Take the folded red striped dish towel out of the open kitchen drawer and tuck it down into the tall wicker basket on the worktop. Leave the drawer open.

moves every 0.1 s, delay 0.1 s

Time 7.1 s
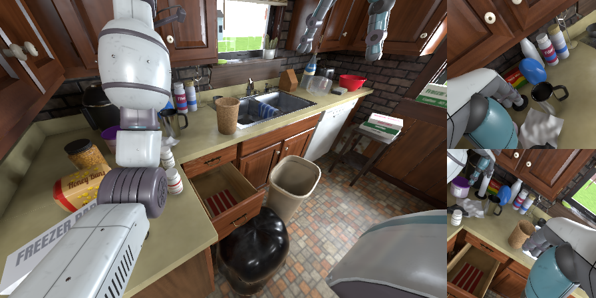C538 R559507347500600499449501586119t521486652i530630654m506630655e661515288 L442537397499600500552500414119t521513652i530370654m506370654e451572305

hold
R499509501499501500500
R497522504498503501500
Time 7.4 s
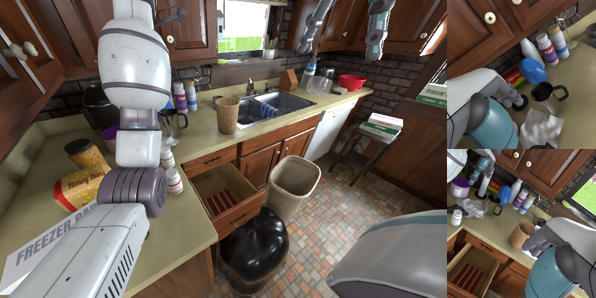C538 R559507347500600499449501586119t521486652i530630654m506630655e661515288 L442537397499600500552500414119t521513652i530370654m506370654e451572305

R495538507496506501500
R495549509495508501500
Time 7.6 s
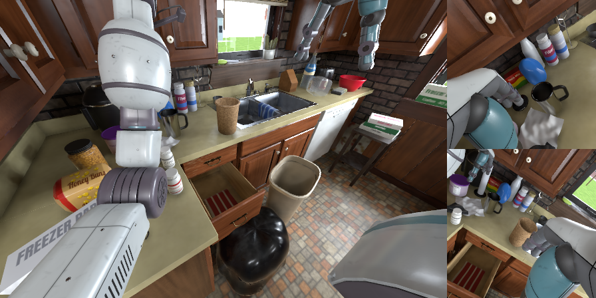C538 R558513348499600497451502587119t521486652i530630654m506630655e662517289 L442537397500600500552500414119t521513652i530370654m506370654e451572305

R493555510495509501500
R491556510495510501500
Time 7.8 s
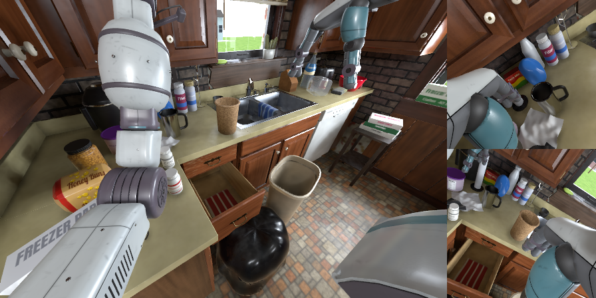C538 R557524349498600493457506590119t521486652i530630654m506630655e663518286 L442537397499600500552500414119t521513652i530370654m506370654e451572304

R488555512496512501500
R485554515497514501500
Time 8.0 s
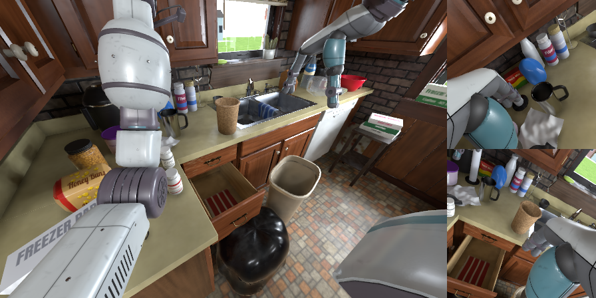C538 R555535352497599489464509593119t521486652i530630654m506630655e663517284 L442537397499600500552500414119t521513652i530370654m506370654e451572305

R482553519498515500500
R479552521499517500500
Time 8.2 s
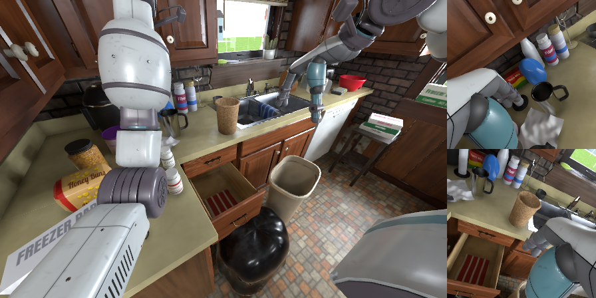C538 R553543354496599488471510595119t521486652i530630654m506630655e663517286 L442537397499600500552500414119t521513652i530370654m506370654e451572305

R477549522500518500500e482533549
R475546522501518499500e476550558
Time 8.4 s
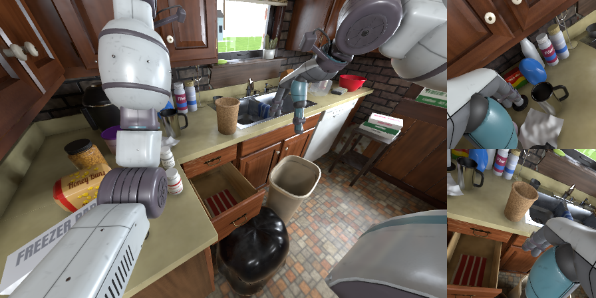C538 R547557359494599487485512598119t521486652i530630654m506630655e660519293 L442537397499600500552500414119t521513652i530370654m506370654e451572305

R475543523502518498500e470563561
R476541523502519498500e464564557
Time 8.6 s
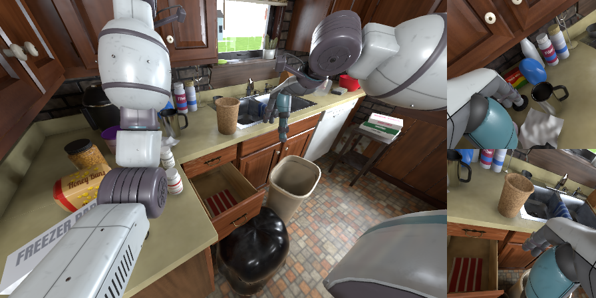C538 R542566363494599488498512599119t521486652i530630654m506630655e656528304 L442537397499600500552500414119t521513652i530370654m506370654e451572305

R476539523502519498500e459563551
R474539523502519498500e453560547
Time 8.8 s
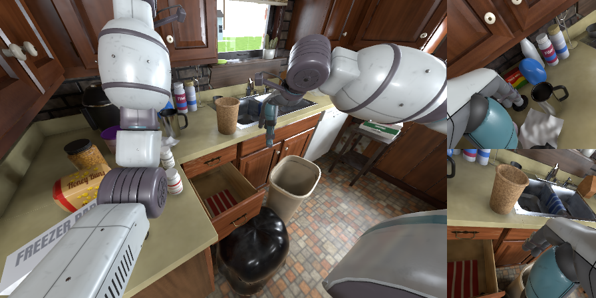C538 R538574368493599490511511599119t521486652i530630654m506630655e649541315 L442537397499600500552500414119t521513652i530370654m506370654e451572305

R472541524502519497500e451558542
R471542525502520497500e451544537
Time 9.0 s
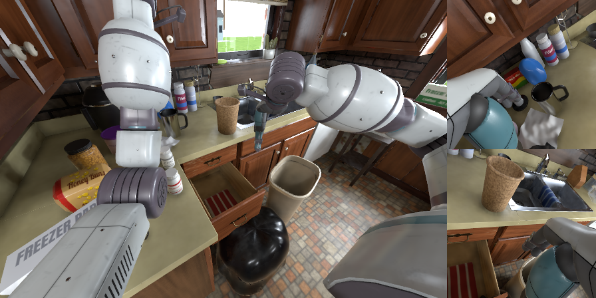C538 R532582373493599492524510596119t521486652i530630654m506630655e641553325 L442537397499600500552500414119t521513652i530370654m506370654e451572305

R471544525502520497500e456527532
R472545524502520497500e459513529
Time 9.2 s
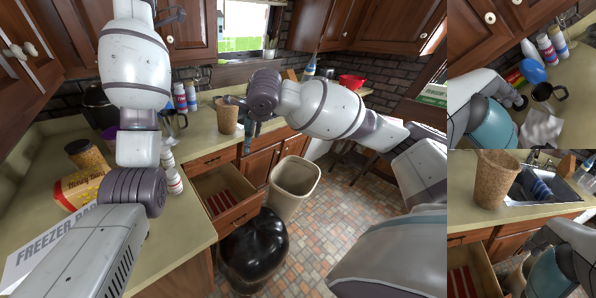C538 R527591378494600493538509592119t521486652i530630654m506630654e631563332 L442537397499600500552500414119t521513652i530370654m506370654e451572305

R474546523502519497500e461507526
R475548522502517497500e464509522
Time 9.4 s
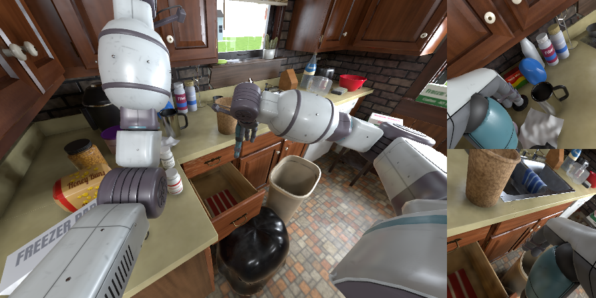C538 R521600383495600495550507586119t521486652i530630654m506630654e623566338 L442537397499600500552500414119t521513652i530370654m506370654e451573305

R477551520502516498500e465510519
R479552519502515498500e466516515
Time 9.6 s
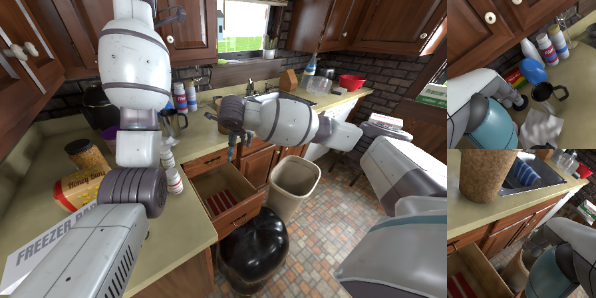C538 R516611387497600496560505580119t521486652i530630654m506630655e615567343 L442537397499600500552500414119t521513652i530370654m506370654e451572305

R482553517502513498500e469514512
R484554514502511499500e472514509
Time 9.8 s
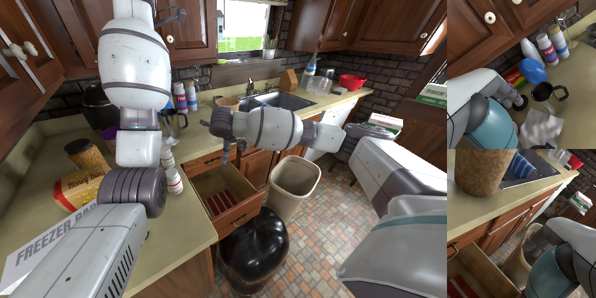C538 R512621391498600498568503573119t521486652i530630654m506630654e608570346 L442537397499600500552500414119t521513652i530370654m506370654e451572305

R486555512502510499500e474518506
R488557510501509499500e476525502
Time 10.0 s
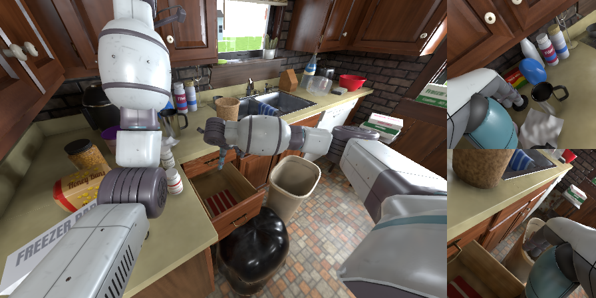C538 R509632394499600499574502567119t521486652i530630654m506630654e602573349 L442537397499600500552500414119t521513652i530370654m506370654e451572305

R490558509501507500500e479526499
R493558507501505500500e483525497
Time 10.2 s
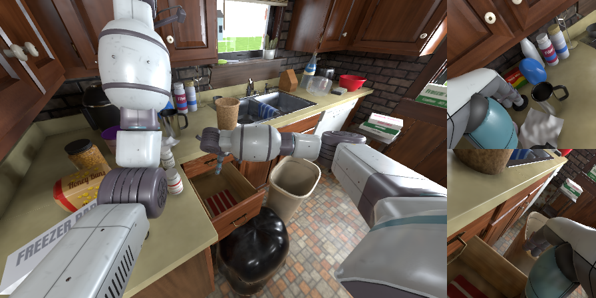C538 R507644396500600499578501563119t521486652i530630654m506630654e597578349 L442537397499600500552500414119t521513652i530370654m506370654e451573305

R496558504501503500500e486524496
R498558501e489524494
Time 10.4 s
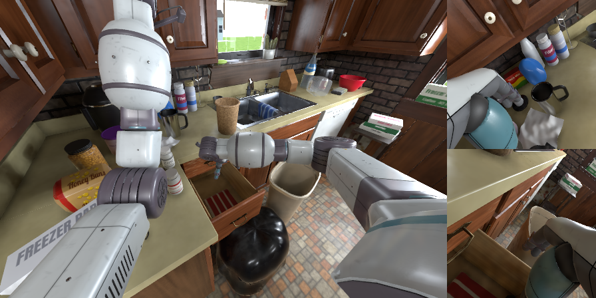C538 R506656397500600499580500560119t521486652i530630654m506630654e593583349 L442538397499600500552500414119t521513652i530370654m506370654e451573305

R499558500e490524493
R500559500e489523493
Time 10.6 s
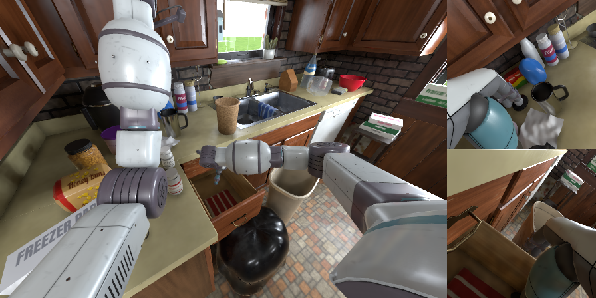C538 R505665397500600500580500560119t521486652i530630654m506630654e590587348 L442537397499600500552500414119t521513652i530370654m506370654e451572305

R500560500e488524492
R500558501e487524491
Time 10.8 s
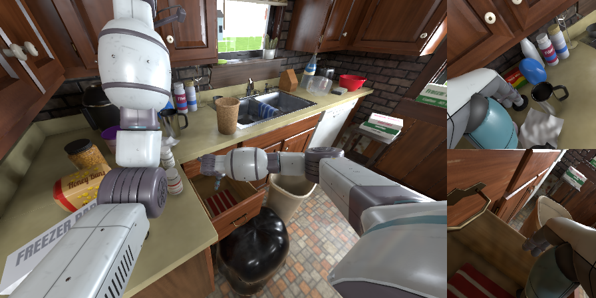C538 R505680397501600500580500560119t521486652i530630654m506630655e588592347 L442537397499600500552500414119t521513652i530370654m506370654e451572305

R500558500e486524491
R501553499e487527488
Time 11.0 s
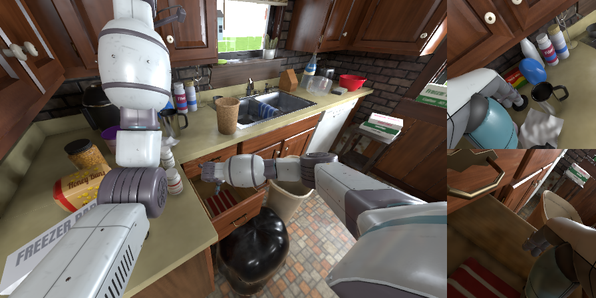C538 R505692398501600500580500560119t521486652i530630654m506630654e585597345 L442537397499600500552500414119t521513652i530370654m506370654e451572305

R500547499
R501536500
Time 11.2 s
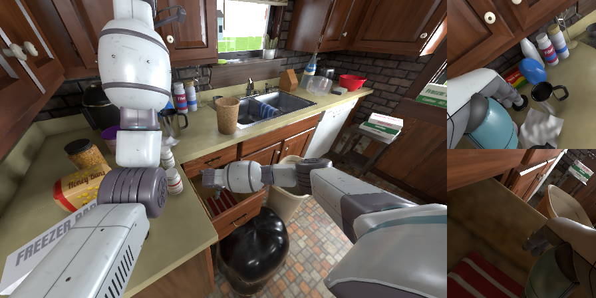C538 R506703397501600500580500560119t521486652i530630654m506630654e582602343 L442537397499600500552500414119t521513652i530370654m506370654e451572305

R500524500
R500511500
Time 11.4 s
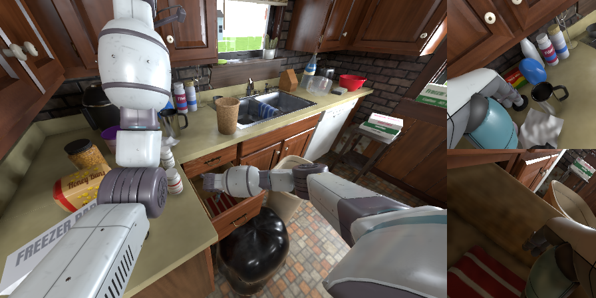C538 R505708397500600500580500560119t521486652i530630654m506630655e579606341 L442537397499600500552500414119t521513652i530370654m506370654e451572305

R500504499500501500500
R501500500
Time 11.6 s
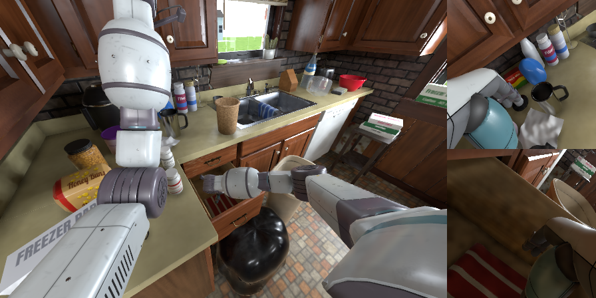C538 R505711397500600500580500560119t521486652i530630654m506630654e578608340 L442537397499600500552500414119t521513652i530370654m506370654e451572305

hold
R500504501
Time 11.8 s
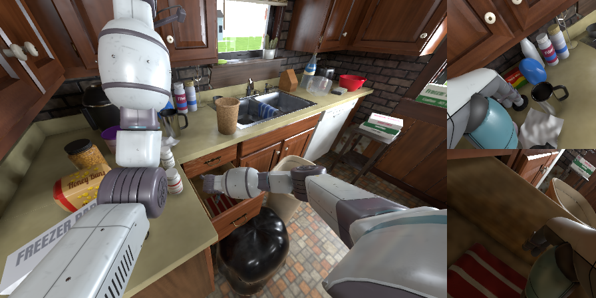C538 R505711397500600500580500559119t521486652i530630654m506630654e578608340 L442537397499600500552500414119t521513652i530370654m506370654e451572305

R500516503500502500500
R499529505500505500500e481512496
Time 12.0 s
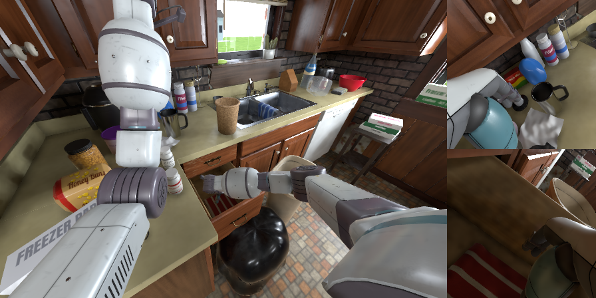C538 R505712398500600500581500559119t521486652i530630654m506630654e578608340 L442537397499600500552500414119t521513652i530370654m506370654e451572305

R498538507500507500500e473516494
R497539508501507500500e471517492
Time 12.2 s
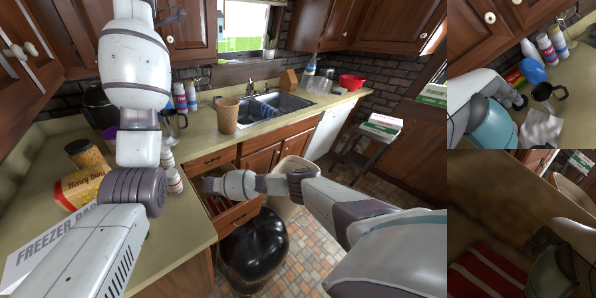C538 R505719399500600500583500556119t521486652i530630654m506630654e574611339 L442537397499600500552500414119t521513652i530370654m506370654e451572305

R498533505501505500500
R499524503501504500500
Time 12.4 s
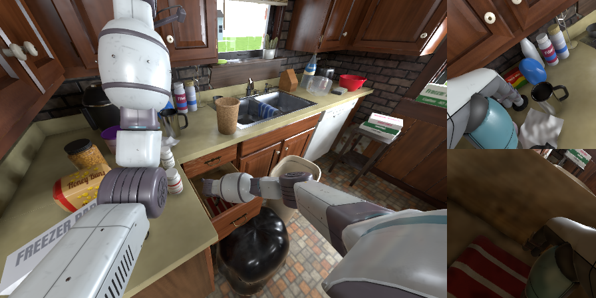C538 R505727400500600500586500552119t521486652i530630654m506630655e568614337 L442537397499600500552500414119t521513652i530370654m506370654e451572305

R500517502
R500515501500501500500
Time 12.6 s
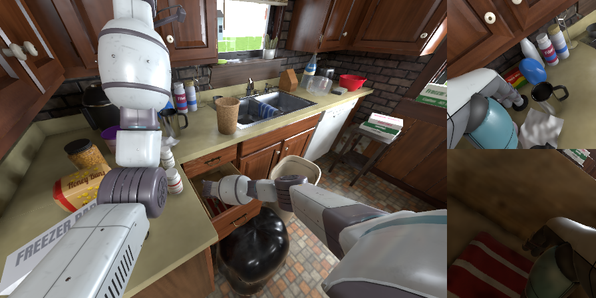C538 R505731401500600500587500550119t521486652i530630654m506630654e564617336 L442537397499600500552500414119t521513652i530370654m506370654e451572305

R500514501
R500514501
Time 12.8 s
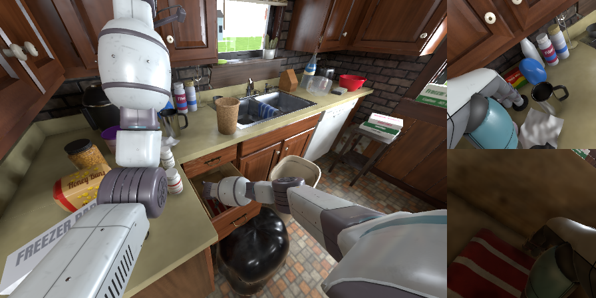C538 R505735401500600499587500549119t521486652i530630654m506630654e561618335 L442537397499600500552500414119t521513652i530370654m506370654e451572305

R499514500
R500512500
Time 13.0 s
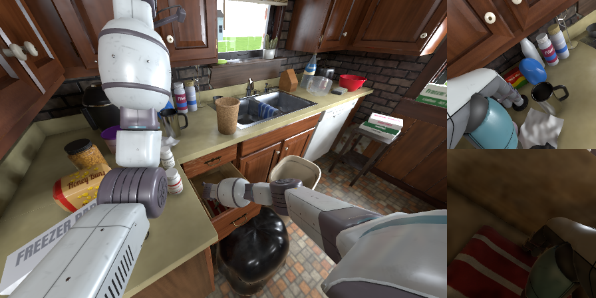C538 R505738401500600499587500549119t521486652i530630654m506630654e559619334 L442537397499600500552500414119t521513652i530370654m506370654e451572305

hold
hold
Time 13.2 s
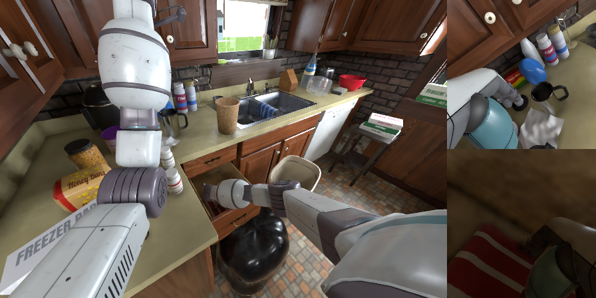C538 R505740401500600500587500549119t521486652i530630654m506630654e558621333 L442537397499600500552500414119t521513652i530370654m506370654e451572305

R500501500
hold
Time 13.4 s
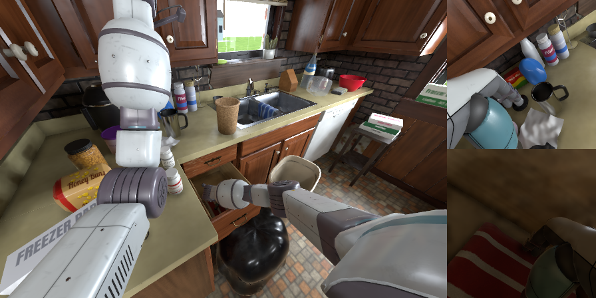C538 R505740402500600500587500549119t521486652i530630654m506631654e557621333 L442537397499600500552500414119t521513652i530370654m506370654e451572305

hold
hold
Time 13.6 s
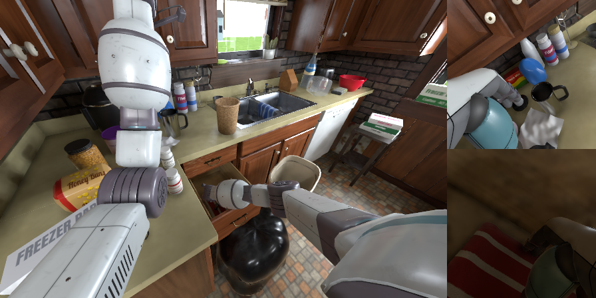C538 R505740402501600500587500549119t521486652i530630654m506631654e557621333 L442537397499600500552500414119t521513652i530370654m506370654e451572305

R500503500
R500505500
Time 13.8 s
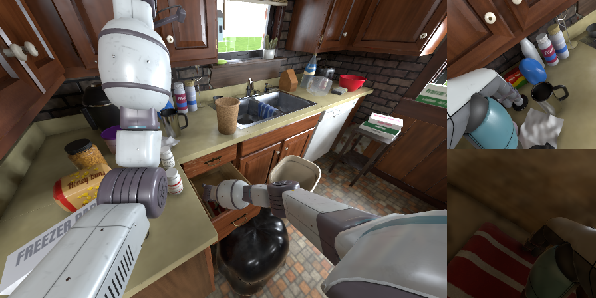C538 R505740402501600500587499549119t521486652i530630654m506631654e557621333 L442537397499600500552500414119t521513652i530370654m506370654e451572305

hold
hold
